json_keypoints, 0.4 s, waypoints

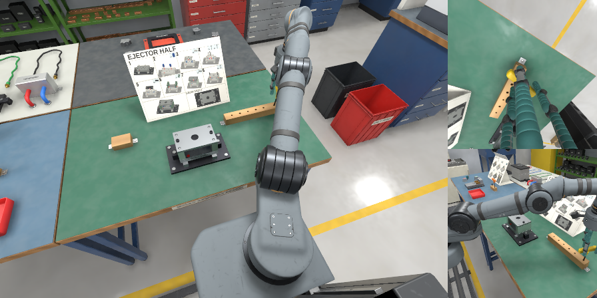R 645 -329 122, 1 -1 -100, -33 -94 1, 51. Base. Camera 8 146 749, 54 -18 -82, -31 -95 0
{"arm": {"points": [644.4, -327.2, 241.6, 657.0, -294.9, 121.3, 633.4, -362.1, 121.9]}, "base": [0.0, 0.0, 0.000]}

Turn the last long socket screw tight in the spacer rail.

{"arm": {"points": [644.5, -326.7, 241.8, 651.3, -311.5, 121.7, 639.6, -344.7, 122.0]}}
